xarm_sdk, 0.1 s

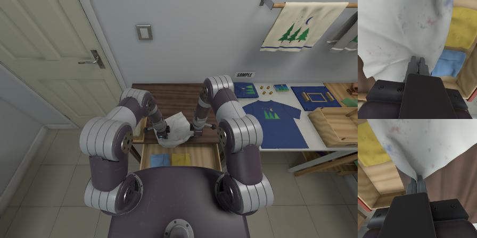R 422 -112 805, -1 0 -100, 100 -1 -1, 5. L 413 87 795, 1 -14 -99, -100 0 -1, 9. Base. Head 0 57. Camera 13 0 1633, 54 0 -84, 0 -100 0
right.set_servo_cartesian([421.8, -111.6, 804.7, -179.5, 0.0, 89.7])
right.set_gripper_position(47)
left.set_servo_cartesian([413.0, 87.5, 795.2, -179.4, -8.0, -90.2])
left.set_gripper_position(84)
base.move(0.0, 0.0, 0.0)
head.move(0.1, 57.3)

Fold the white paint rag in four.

right.set_servo_cartesian([421.9, -111.6, 804.7, -179.5, 0.0, 89.7])
right.set_gripper_position(2)
left.set_servo_cartesian([401.8, 86.5, 794.3, -179.7, -8.1, -90.2])
left.set_gripper_position(88)
base.move(-0.1, 0.0, 0.0)
